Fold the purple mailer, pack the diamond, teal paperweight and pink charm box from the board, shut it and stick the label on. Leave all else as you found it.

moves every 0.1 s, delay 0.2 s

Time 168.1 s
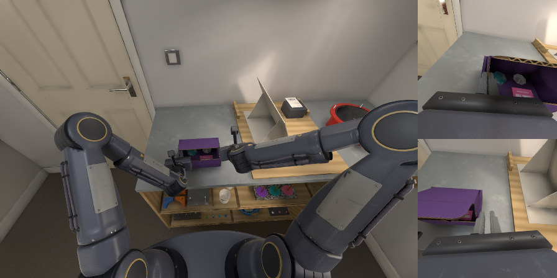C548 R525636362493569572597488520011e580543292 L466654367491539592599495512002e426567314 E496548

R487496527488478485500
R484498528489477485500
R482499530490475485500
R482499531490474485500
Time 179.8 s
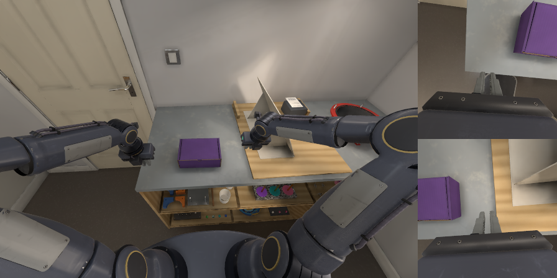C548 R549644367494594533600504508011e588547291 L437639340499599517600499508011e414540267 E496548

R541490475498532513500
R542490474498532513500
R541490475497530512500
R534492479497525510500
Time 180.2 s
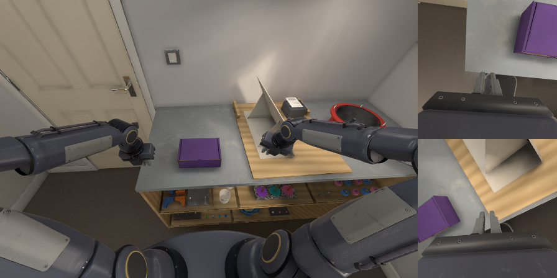C548 R568639356491594534588523458011e588541275 L437639340499599517600500508011e414540267 E496548

R525494485498519508500
R513497491499511504500
R505498497500504501500
R500499499
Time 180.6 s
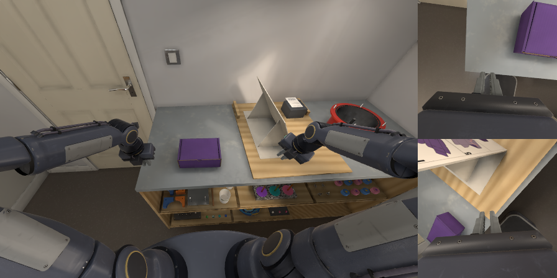C548 R581637349490594533566532432011e585537265 L437639340499599517600500508011e414540267 E496548

hold
E498500
E485500
E459499
E425498
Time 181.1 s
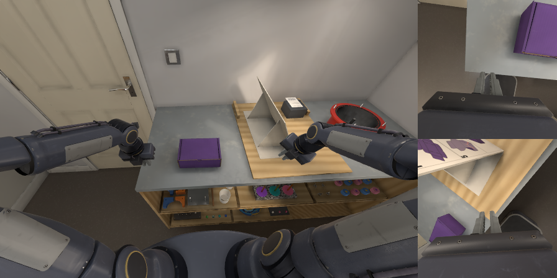C548 R581637349490594534565532431011e584537264 L437639340499599517600500508011e413540267 E496548

E392497
E366496
E350495
E345495
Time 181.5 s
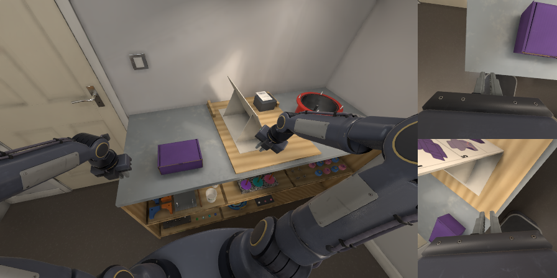C547 R550637364482594530579532448011e574537283 L412639321495598516595500532011e407540245 E482548

E352495
E370496
E399497
E436498
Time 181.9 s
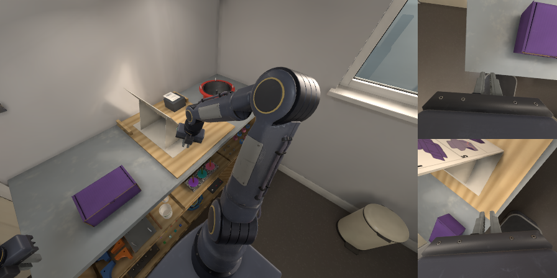C546 R474637369469594517595532497011e536537312 L378639262487598511565500576011e413541193 E451547

hold
hold
hold
hold
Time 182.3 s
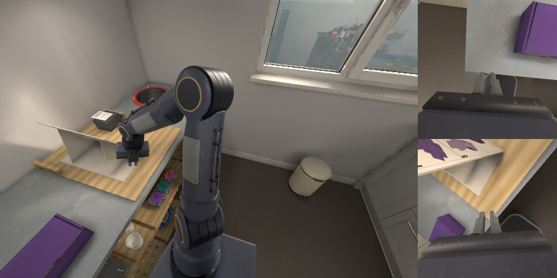C546 R419637345465594503588532536011e499538318 L376639207484598505528500596011e436541160 E426546

hold
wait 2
B499498502
B496495505
B493491510
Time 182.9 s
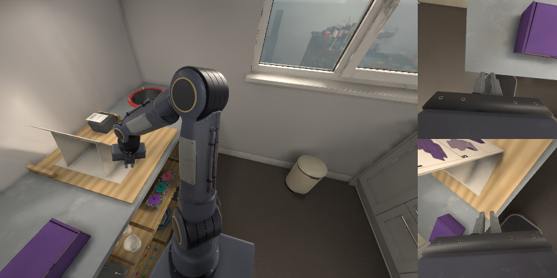C546 R417637344465594502587532537011e498538318 L376640205483599505526500596011e437541159 E425546

B489486515
B486481521
B482477526
B479473531
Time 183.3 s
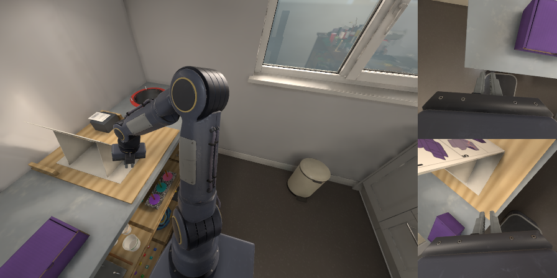C546 R418637344465594502587532537011e498538318 L376640205484599505526499596011e437541159 E426546

B476469534
B474465538
B472461542
B470457546
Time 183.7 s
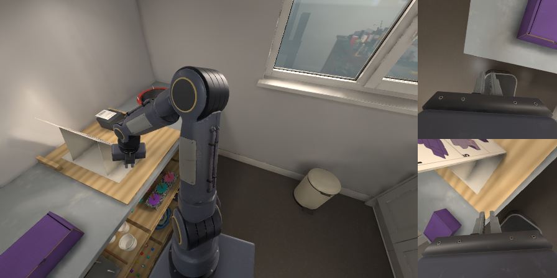C546 R418637344465594502587532537011e497538317 L376640205483598505526499596011e434541158 E426546

B467454550
B464450554
B463449556
B460444560
